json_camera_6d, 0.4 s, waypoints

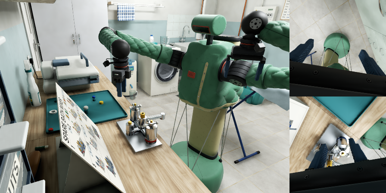R -114 -23 904, -2 91 41, 23 -39 89, 52. L 410 -88 775, -2 91 41, -96 -14 26, 110. Base. Camera 1384, 2 -91 -41
{"right": {"position": [-0.114, -0.023, 0.904], "rotation": [-0.972, -0.112, 0.204, 0.232, -0.394, 0.889], "gripper": 0.052}, "left": {"position": [0.410, -0.088, 0.775], "rotation": [-0.290, 0.390, -0.874, -0.957, -0.135, 0.257], "gripper": 0.110}, "base": [0.000, 0.000, 0.000]}

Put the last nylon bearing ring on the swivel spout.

{"right": {"position": [-0.263, -0.037, 0.929], "rotation": [-0.999, -0.012, -0.030, -0.023, -0.410, 0.912], "gripper": 0.052}, "left": {"position": [0.410, -0.088, 0.775], "rotation": [-0.290, 0.390, -0.874, -0.957, -0.134, 0.258], "gripper": 0.110}, "base": [0.000, 0.000, 0.000]}
